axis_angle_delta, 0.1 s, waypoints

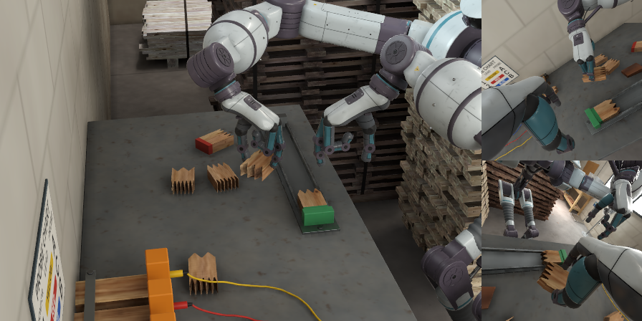R 712 -184 132, 1 0 -100, -58 81 -1, 32, tips 22 22 153, 21 94 155, 9 56 80. L 619 24 209, 0 0 -100, -95 32 0, 53, tips 22 -8 153, 21 -107 154, 9 -55 92. Base. Camera 1465 1205 985, -40 -78 -48, -89 46 -2

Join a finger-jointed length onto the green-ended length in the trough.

right position: -7.2 -0.3 -0.6; rotation: -0.02 0.04 1.00 21.7; gripper: 1.8; thumb: 0.2 2.3 -0.4; index: 0.3 -2.3 -0.4; middle: 0.0 0.0 0.1
left position: 0.0 0.0 0.0; rotation: -0.51 0.30 -0.80 0.2; gripper: 5.3; thumb: 0.0 -0.1 0.0; index: 0.0 0.0 0.0; middle: 0.0 0.0 0.0
base: 0.0 0.0 0.0
